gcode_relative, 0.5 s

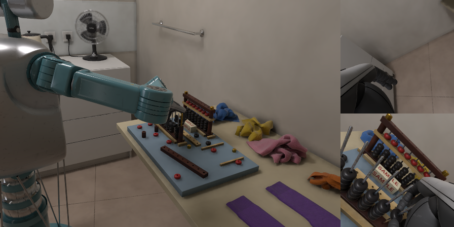R 500 -377 875, 0 0 -100, 91 -41 0, 9, tips 18 30 106, 18 63 108, 6 45 63. L 317 345 825, -14 -1 -99, -99 0 14, 96, tips 15 12 123, 21 -106 124, 4 -106 125. Base. Camera -330 -959 1385, 74 54 -40, 61 -79 4

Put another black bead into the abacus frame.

T1 G91 G1 X0.0 Y0.0 Z12.7 A0.0 B0.0 C0.0 S18.1
T1 M100 (thumb) -0.9 -9.0 2.3
T1 M100 (index) -1.2 10.0 0.4
T1 M100 (middle) 0.0 -0.1 2.0
